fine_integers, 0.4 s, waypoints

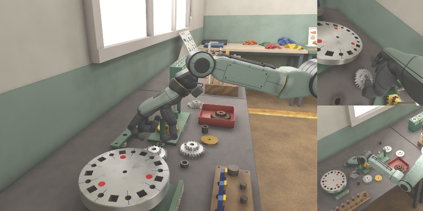R 630 225 52, -1 9 -100, 96 27 2, 31, tips 21 22 130, 22 91 131, 8 52 89, -13 48 80. Base. Camera 417 767 395, 32 -87 -37, -94 -34 -1
63014,22528,5165,-18667,-24529,-986,3080,2105,2153,12979,2167,9058,13096,775,5227,8949,-1350,4808,7978,0,0,0

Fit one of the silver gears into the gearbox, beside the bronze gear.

63016,22602,1293,-18261,-24860,-1149,3113,2128,2123,12953,2181,9114,13086,777,5279,8900,-1352,4807,7988,4,0,2
